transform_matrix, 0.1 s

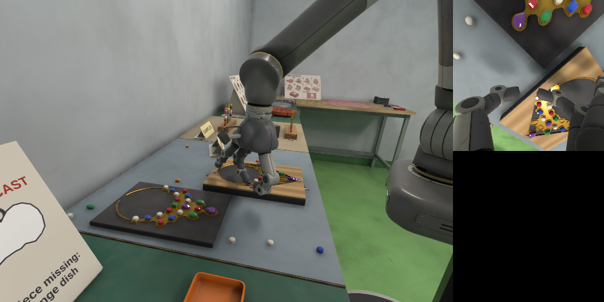R 459 231 850, 2 -1 -100, 88 -48 3, 29, tips 0 -27 158, 30 125 157, 0 25 160, -30 124 157. Base. Camera 217 746 1134, 50 -80 -33, -84 -54 5
matrix: 0.477 0.879 0.024 0.459 0.879 -0.476 -0.013 0.231 0.000 0.027 -1.000 0.850; gripper: 0.029; thumb: 0.000 -0.027 0.158; index: 0.030 0.125 0.157; middle: 0.000 0.025 0.160; ring: -0.030 0.124 0.157
base: 0.000 0.000 0.000

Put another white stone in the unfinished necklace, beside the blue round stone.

matrix: 0.707 0.706 0.033 0.446 0.707 -0.707 -0.033 0.287 0.000 0.047 -0.999 0.850; gripper: 0.028; index: 0.030 0.124 0.157; ring: -0.030 0.125 0.157
